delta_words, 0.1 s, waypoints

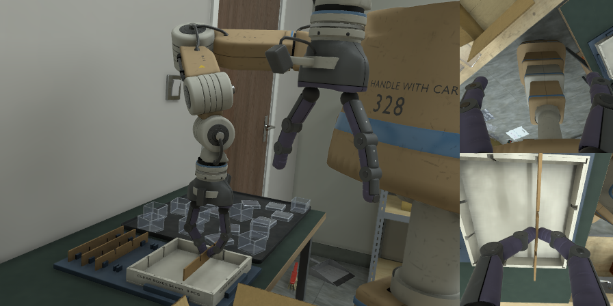R -18 347 799, 2 100 4, 91 0 -41, 0, tips 0 -7 145, 0 7 146. L 114 108 491, 0 100 0, -54 0 84, 126, tips 0 75 146, 0 -74 147. Base. Camera 422, 1 19 98, 100 -8 0

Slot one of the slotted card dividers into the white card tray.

R left 1 down 9 away 1t500508496i500486492 L right 0 tipaway 0 B500500501
